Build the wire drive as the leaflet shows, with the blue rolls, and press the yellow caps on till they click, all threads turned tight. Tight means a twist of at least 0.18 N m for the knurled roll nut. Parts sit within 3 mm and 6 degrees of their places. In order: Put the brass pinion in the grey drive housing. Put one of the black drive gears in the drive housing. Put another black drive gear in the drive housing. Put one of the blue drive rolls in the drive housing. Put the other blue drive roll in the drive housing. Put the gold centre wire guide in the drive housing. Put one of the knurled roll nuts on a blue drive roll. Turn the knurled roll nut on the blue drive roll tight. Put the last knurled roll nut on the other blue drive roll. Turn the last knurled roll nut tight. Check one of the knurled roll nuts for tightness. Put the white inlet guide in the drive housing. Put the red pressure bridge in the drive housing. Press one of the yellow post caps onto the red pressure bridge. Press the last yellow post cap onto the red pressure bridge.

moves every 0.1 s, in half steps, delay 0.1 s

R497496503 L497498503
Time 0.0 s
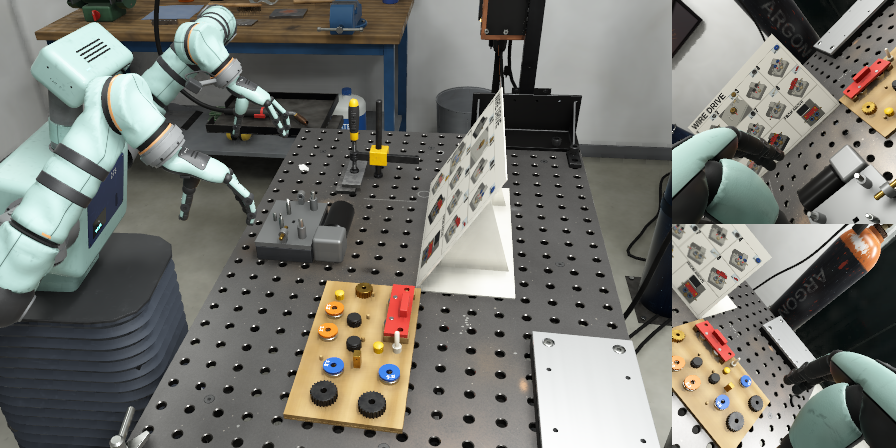C533 R449619442500600500600500491081t513490603i518589604m503590605e382621405 L453632536500600500400500509080t513510603i518411604m503410605e424599613

B500500506
L497496501 B500500520
B500500533
B500500535
R499496504 B500500524
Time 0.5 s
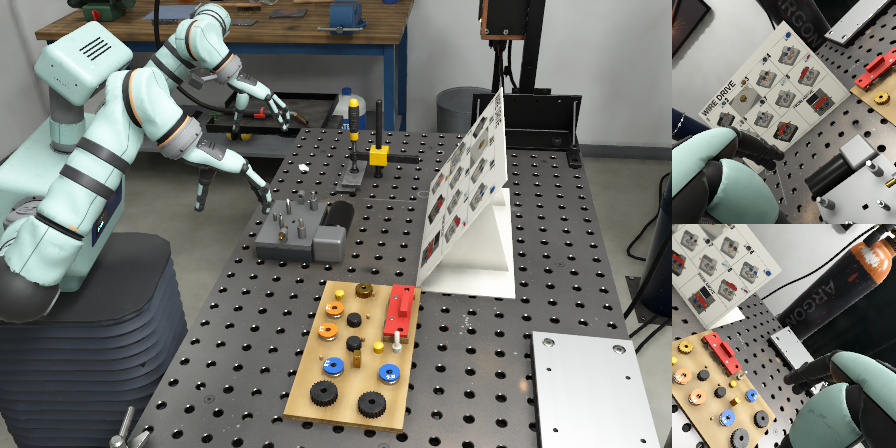C533 R455619450500600500600500498081t513490603i518589604m503590605e389621408 L453632544500600500400500502080t513510603i518411604m503410605e419599617

hold
hold
hold
hold
hold
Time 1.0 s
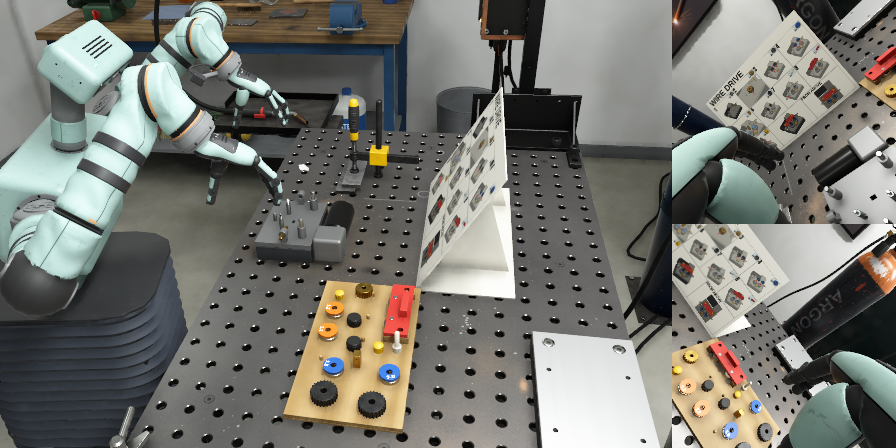C533 R457619453500600500600500501081t513490603i518589604m503590605e394621410 L452632547500600500400500499080t513510603i518411604m503410605e415599621

hold
R514518515t500505501i500495501m500495500 L498502518500514500500t500495501i500505501m500505500
R533542528500498500500t500510501i500490501m500489500 L497506533500528500500t500490501i500510501m500511500
R545558541500496500500t500511501i500487501m500488500 L500510542500534500500t500489501i500512501m500512500
R549566547500496500500t500512500i500489500m500488500 L500510542500536500500t500488500i500511500m500512500
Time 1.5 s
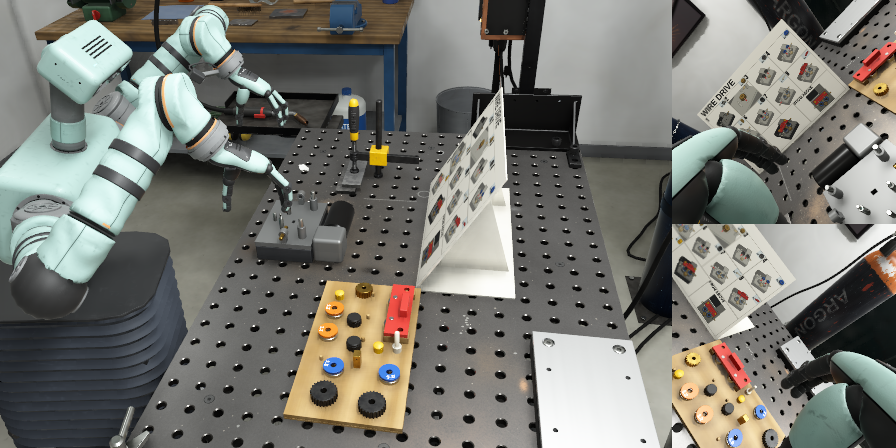C533 R462626457499600500600501502072t513497605i518581606m503582605e397623411 L452633552500600500401500513072t513503605i518419606m503418605e415603626

R552568546500496500500t500511500i500489500m500488500 L498508542500536500500t500489500i500511500m500512500
R552568546499496497500t500504500i500500499m500496500 L496508541500534500500t500489500i500511500m500512500
R552570546499496497500t500512500i500493500m500496500 L499508540500534500500t500496500i500502500m500501500
R552570546501496498500t500501500i500498500 L499508540500536500500t501482498i500510499m500505499
R553570544501496498500t500503500i500495500m500496500 L498508542499536502500t500497500i500504500m500504500
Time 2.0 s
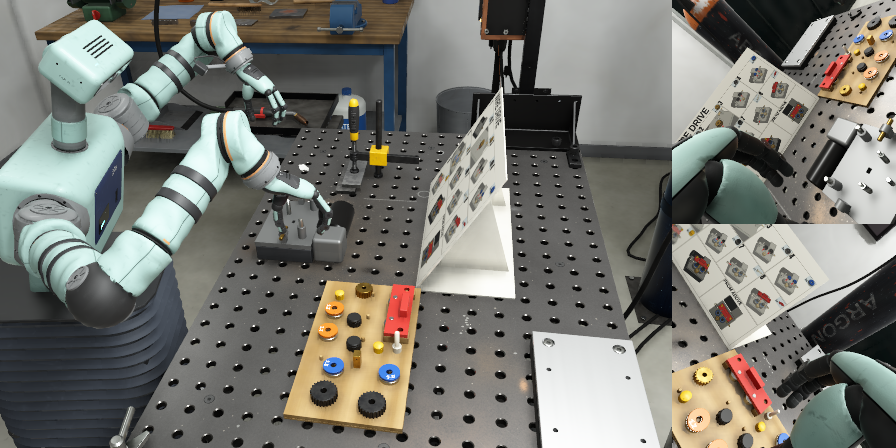C533 R478646469499600500600501505046t513511605i518569605m503570605e410633416 L453636563501600500411500546044t513489605i518432606m503431605e412615641

R553570544501496498500t501513498i500491499m500494499 L499508540499536502500t500498500
R553568544501496498500t500501500i500499500m500498500e547558542 L499508540500536500500t500490498i500508498m500504499
R551568543501496498500 L499510540500534500500t500501500i500500499m500501500
R544566539 L498512542500534500500i500498500
R538562532499498497500i500501500 L499514544500536500500
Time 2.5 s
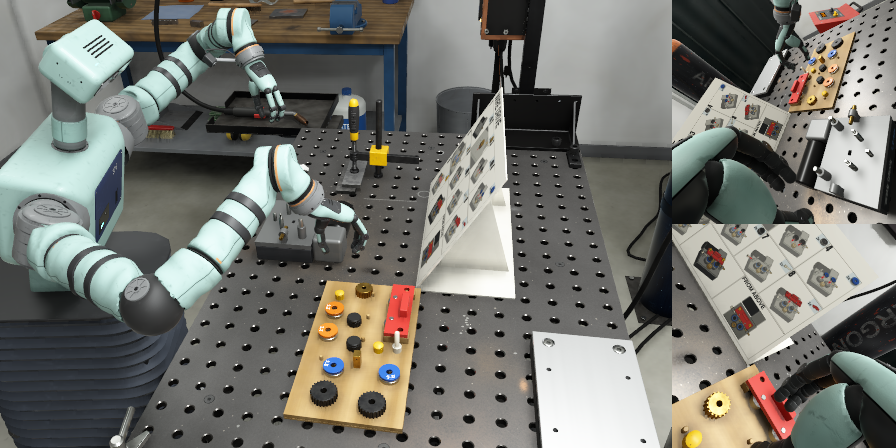C533 R493666482499600500600501509040t513514605i518566605m503566605e422647426 L453639574500600499432501573028t513480604i518440604m503437605e405624650

R533556526 L499518546500536500500
R526550522 L499524551502534501500
R521546518 L499532557502532501500
R516538514 L499540557500526500500
R507520509 L497540550500516500500
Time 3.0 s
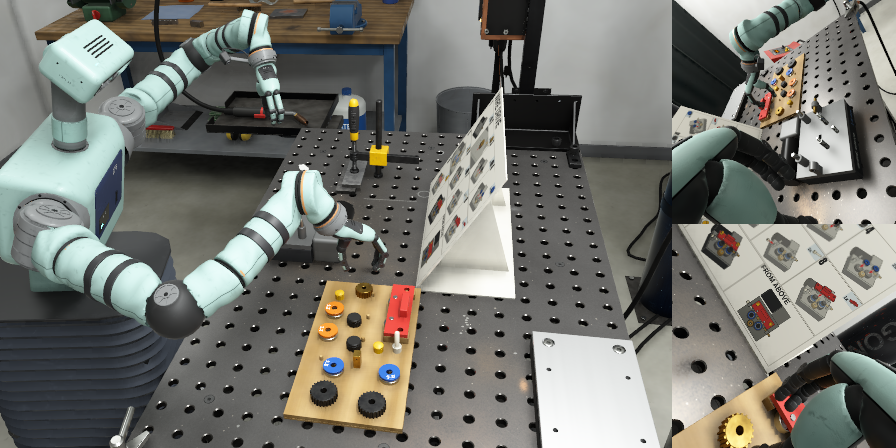C533 R501681488500600500599500510042t513512605i518566605m503567605e427656434 L453647589500600499459501591034t513484604i518437605m503437605e398630657

L498536537502506501500
L498520518
hold
hold
R499498497 L498496499
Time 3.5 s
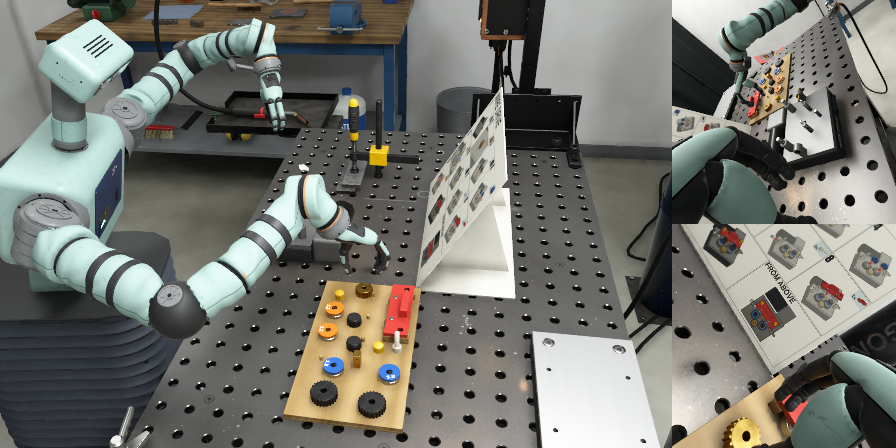C533 R502683489500600500599500510042t513512605i518566605m503567605e427658435 L453654596500600499463501593034t513484604i518437605m503437605e392633660

hold
R498496499
L496496499
L494494498
hold
hold
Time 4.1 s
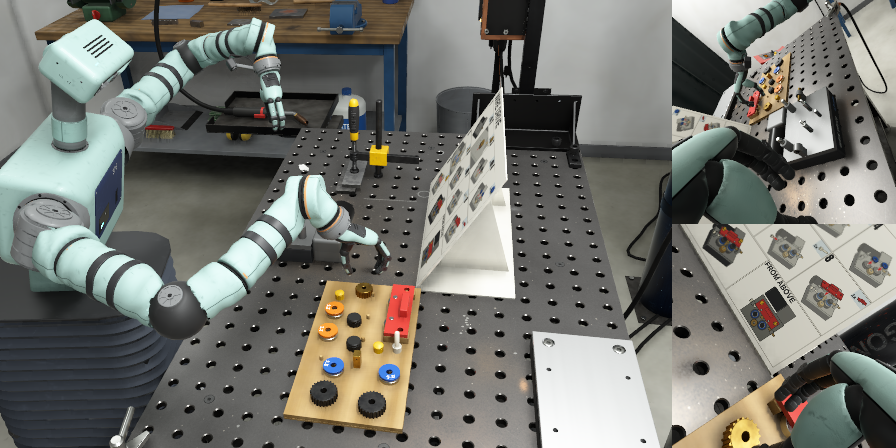C533 R502683489500600500599500510042t513512605i518566605m503567605e428658435 L453653596500600500463500593034t513484604i518437605m503437605e392633660

hold
R497512497
R497528497502498501500
R497534497
R497534497
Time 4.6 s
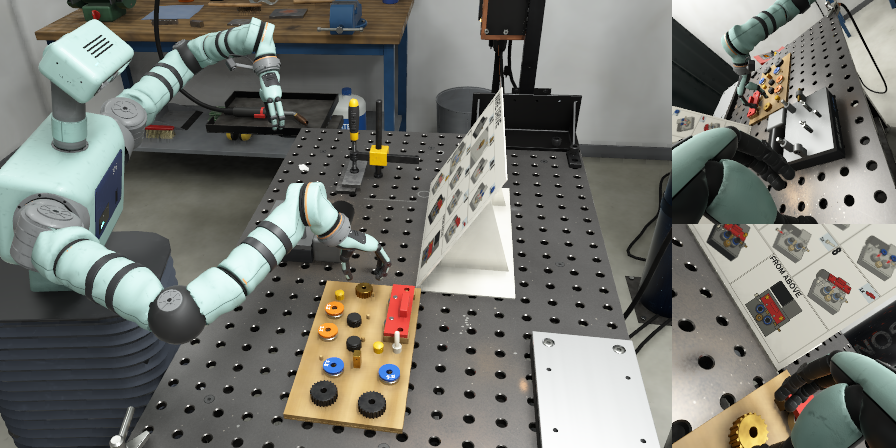C533 R502687489500600500599500511042t513512605i518566605m503567605e427660435 L453653596500600500463500593034t513484604i518437605m503437605e392633660

R496532499
R498528499
R498516499
R498504499
hold
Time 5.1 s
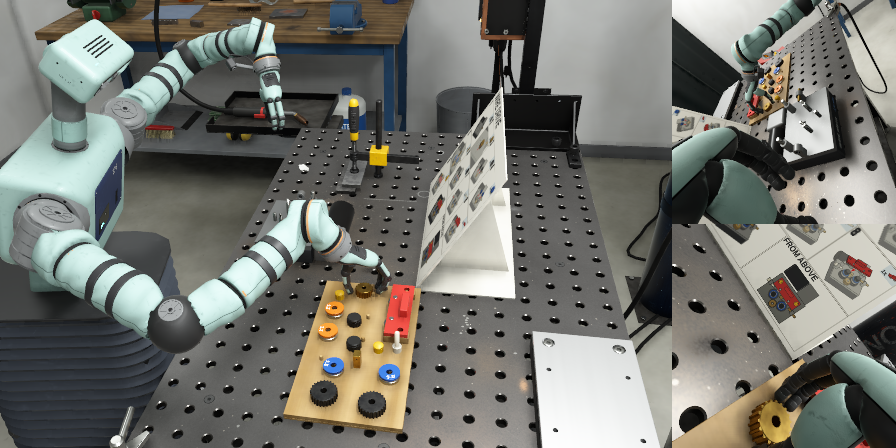C533 R502695488500600500599500511042t513512605i518566605m503567605e426664434 L453653596500600500463500593034t513484604i518437605m503437605e392633660

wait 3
R496494499
hold
R496494499
hold
hold
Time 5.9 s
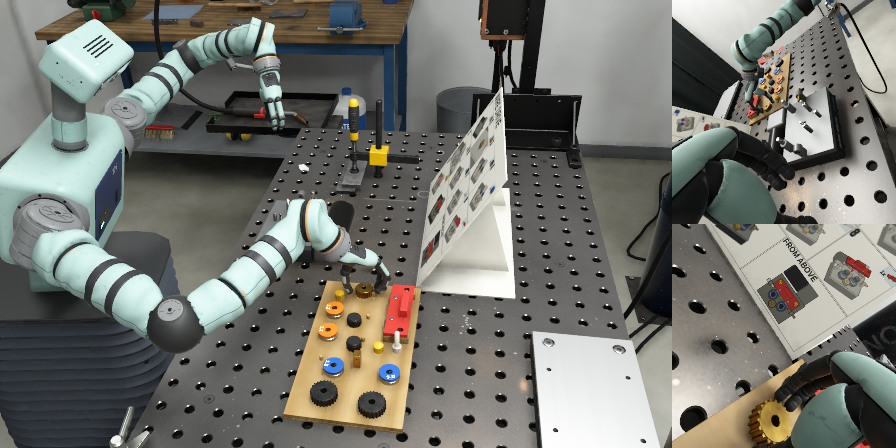C533 R502694488500600500599500511042t513512605i518566605m503567605e426664434 L453653596500600500463500593034t513484604i518437605m503437605e392633660

hold
Rt500505500i500495500m500495500
hold
Rt500505500i500495500m500495500
Rt500505500i500495500m500499500
Rt500505500i500495500
Rt500505500i500495500
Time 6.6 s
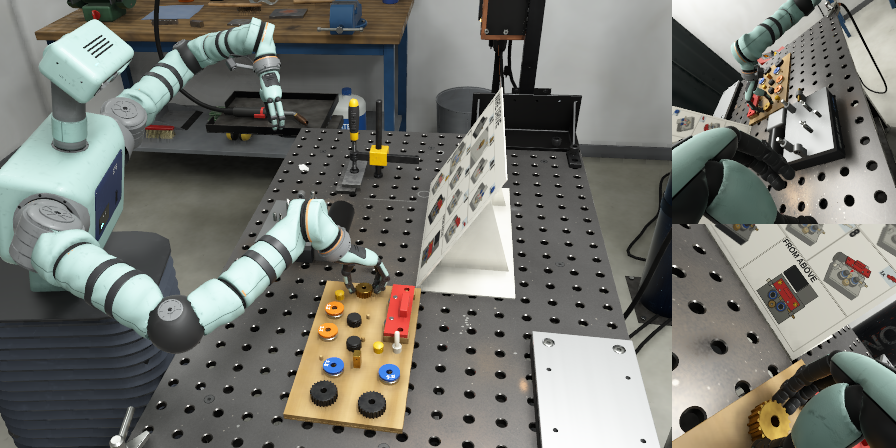C533 R502694488500600500599500511031t513517605i518560605m504563606e426664434 L453653596500600500463500593034t513484604i518437605m503437605e392633660

Rt500502499i500498499m500498499
Rt501509498i500494499m500495499
Rt501516495i499490497m500493498
Rt501519494i499488496m500493498
R496488499i499487496m500492498
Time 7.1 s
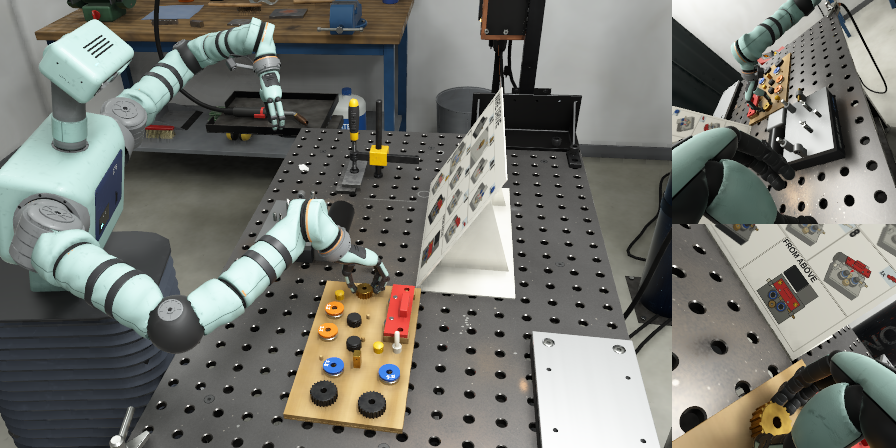C533 R502694489500600500599500511025t513522604i518557605m503562605e426664434 L453653596500600500463500593034t513484604i518437605m503437605e392633660

R496470499
R492448506
R481430519m500495499
R470420532
R460416541500502500500
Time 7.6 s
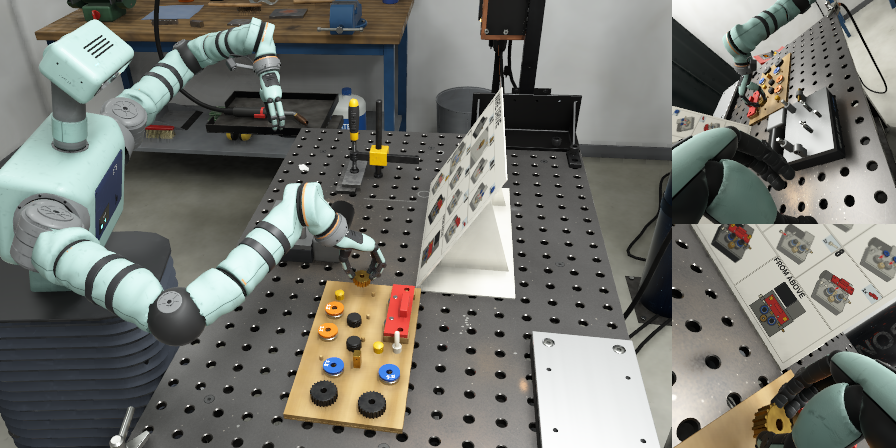C533 R500685490500600500599500511021t512523604i517556605m503559605e427659434 L453653596500600500463500593034t513484604i518437605m503437605e392632660

R453426551500504500500
R444448563499506502500
R437468571499508502500
R434484574500510500500
R431494576500510500500
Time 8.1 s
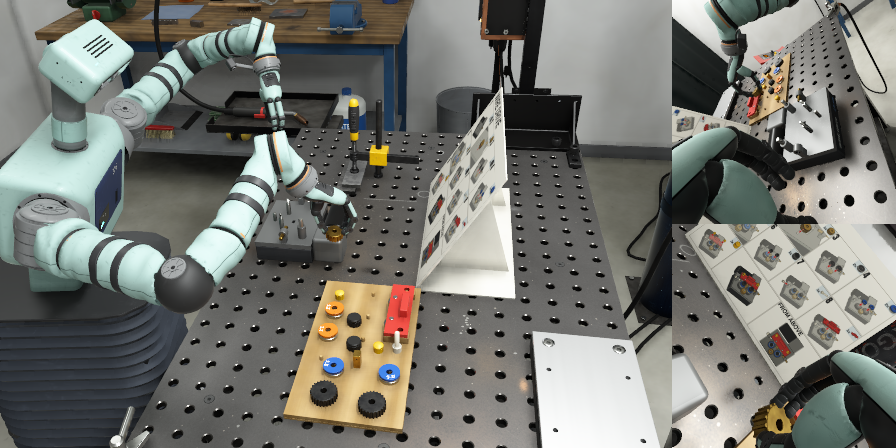C533 R486669506500600500600500506021t512524604i517556605m503559605e431647440 L453653596500600500463500593034t513484604i518437605m503437605e392633660

R431496576500510500500
R431496576500510500500
R431496576501510503500
R434500574501510503500
R438508569500508500500e512474570
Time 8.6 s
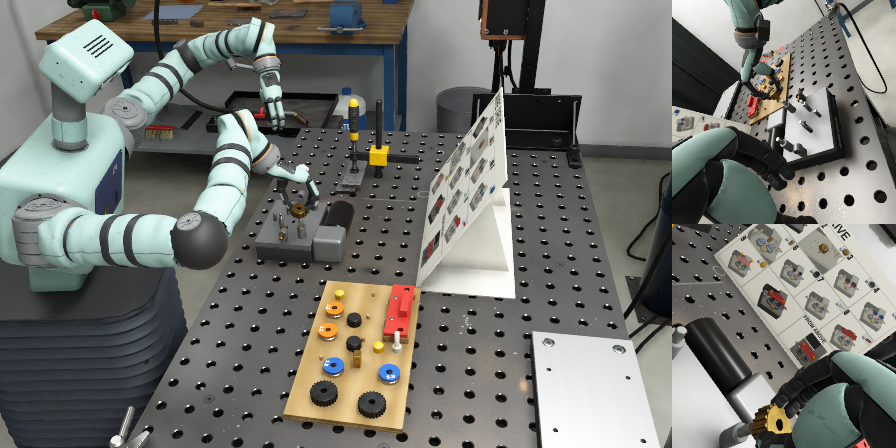C533 R468669527500600500600500496021t512524604i517556605m503559605e436636454 L453653596500600500463500593034t513484604i518437605m503437605e392633660

R446518557500506500500
R458528542502504501500
R472530526502502501500
R482524515
R489514507500500500500
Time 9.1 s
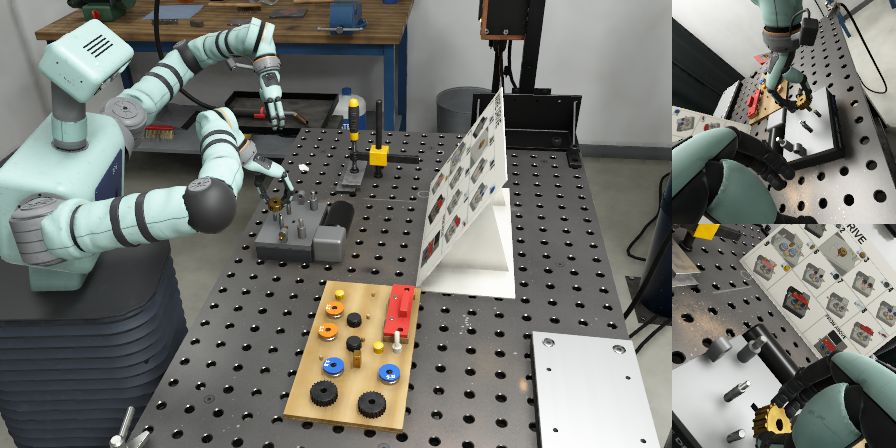C533 R456675542500600500600500490021t512524604i517556605m503559605e438632469 L453653596500600500463500593034t513484604i518437605m503437605e392633660

R493506502
R496500501
hold
hold
R499500502494500500500
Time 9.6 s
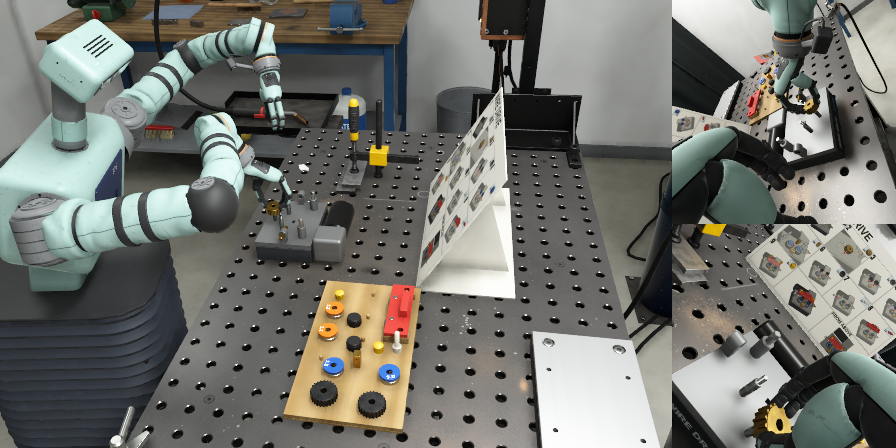C533 R454678543500600500600500490021t512524604i517556605m503559605e438633471 L453653596500600500463500593034t513484604i518437605m503437605e392633660

R498504506490500499500
R498504506492500499500
R497504501
R497504497
R497506497
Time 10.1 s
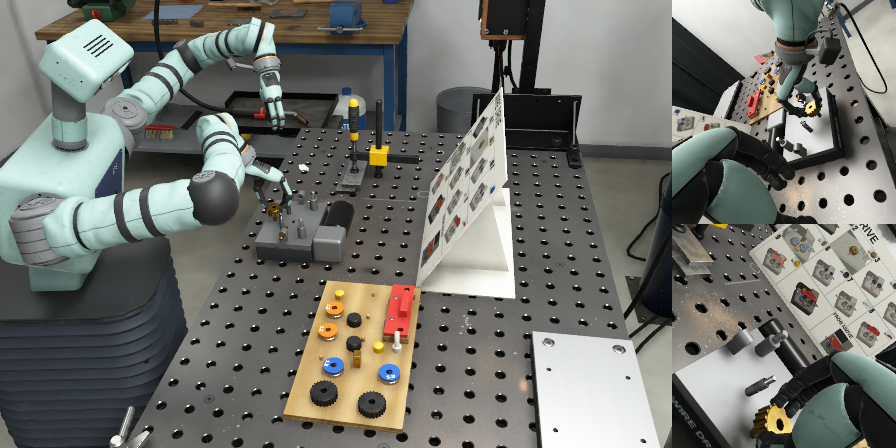C533 R454680544500600494600499490021t512524603i517556605m503559605e438632475 L453653596500600500463500593034t513484604i518437605m503437605e392633660

hold
hold
hold
R499504497
R499512497
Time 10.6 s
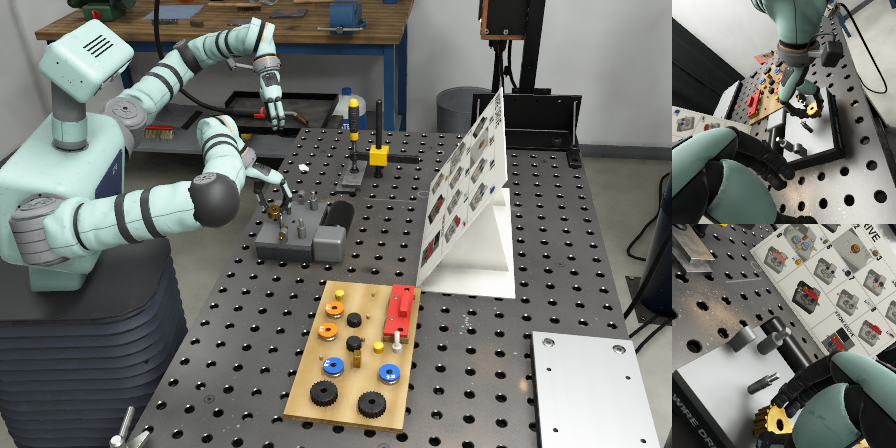C533 R454681544500600494600499490021t512524603i517556605m503559605e438633475 L453653596500600500463500593034t513484604i518437605m503437605e392633660

R498516499e504526501
R499516497
R497510497
hold
hold
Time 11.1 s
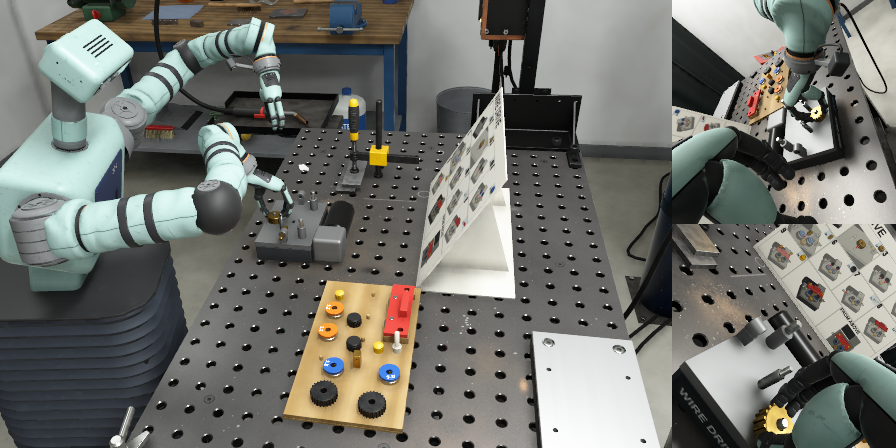C533 R454685544500600494600499490021t512523604i517556605m503559605e439636475 L453653596500600500463500593034t513484604i518437605m503437605e392633660

R499498497t501512497i500491498m501497499
Rt500504499i500497499m500499499
R499496497t500499500i500501500m500501500
R499492497t500499500i500502500
R497478497t500499500i500502500m500502500
R497458497t500499500i500502500m500503500
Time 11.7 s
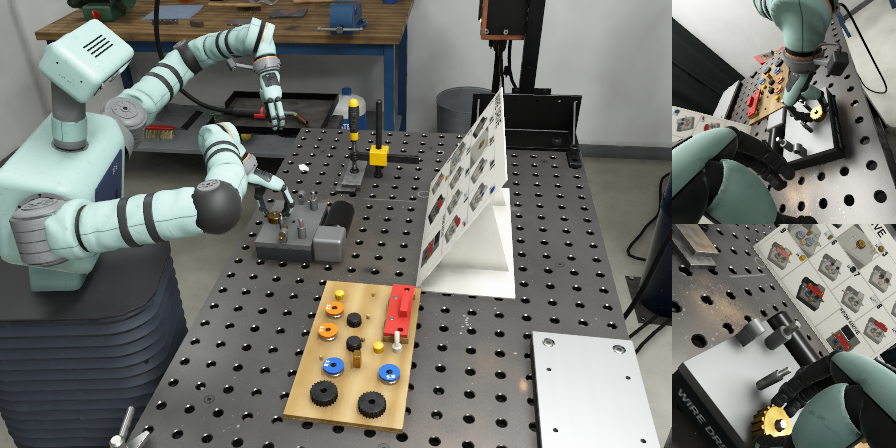C533 R455684544500600494600499490025t512521604i518557605m503560605e439636475 L453653596500600500463500593034t513484604i518437605m503437605e392633660

R498440495t500494500i500506500m500506500
R502430488t500492500i500507500m500506500e493466489
R515444457i500506500
R527466423i500504500
R534484404502500501500
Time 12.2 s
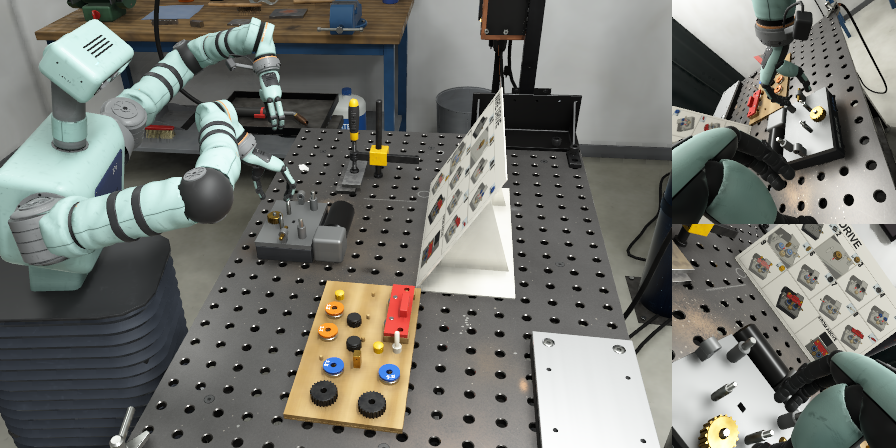C533 R457670538500600494600499491039t512514604i518565605m503566605e437628470 L453653596500600499463501593034t513484604i518437605m503437605e392633660

R536494398m500500501e487538404
R535498400e480542411
R534498402500500500500e473538414
R532496401e467536419
R533498399500502500500
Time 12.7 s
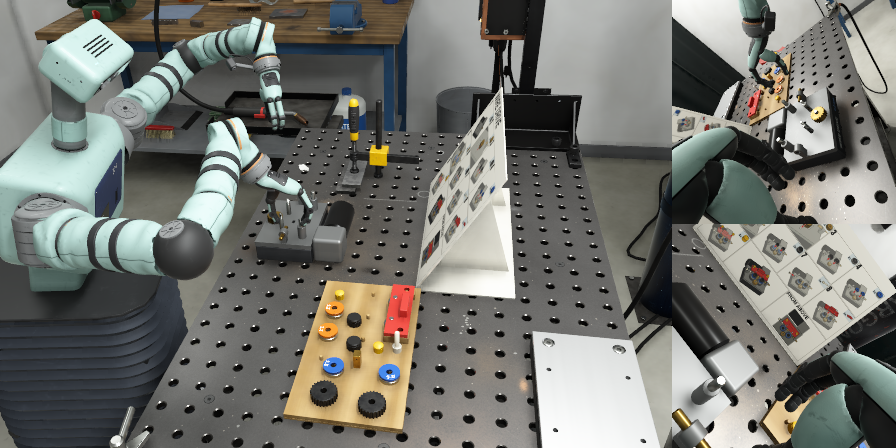C533 R467669510500600496600500491041t512513604i518566605m503567606e432635443 L453653596500600499463501593034t513484604i518437605m503437605e392632660

R537498399
R537498401501500498500
R534498402503500499500
R535496400
R535496400
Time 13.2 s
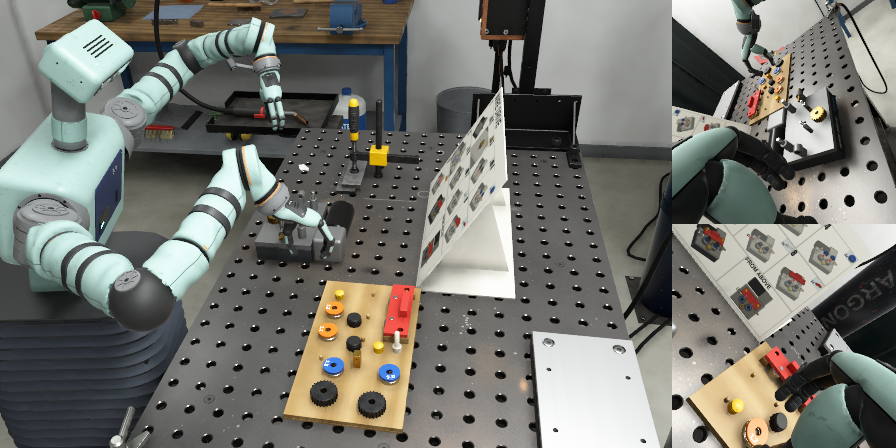C533 R478669483500600498600500490041t512513604i518566605m503567606e420642424 L453653596500600499463500593034t513484604i518437605m503437605e392633660

R534498402500500500500e465520467
R534498402
R535498400
R534496402501500498500
R534496404
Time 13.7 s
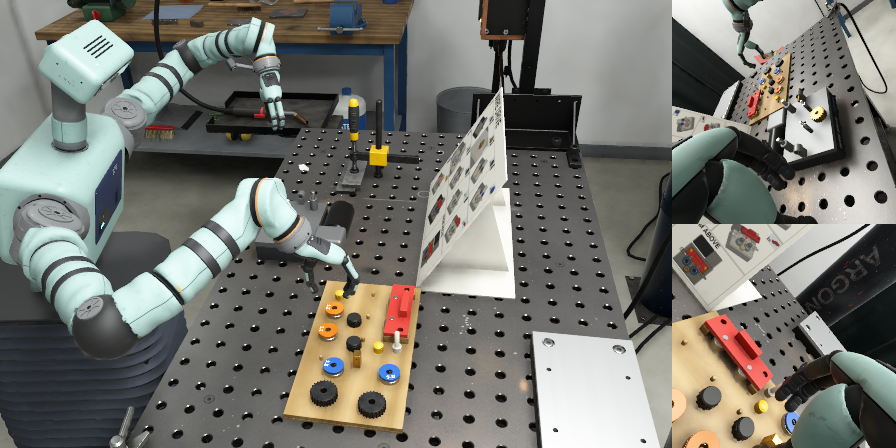C533 R488669455500600498600500491041t512513604i518566605m503567606e409646414 L453653596500600500463500593034t513484604i518437605m503437605e392633660

R534498402
R534500402500502500500
R532508409
R529520423501500498500
R521536440
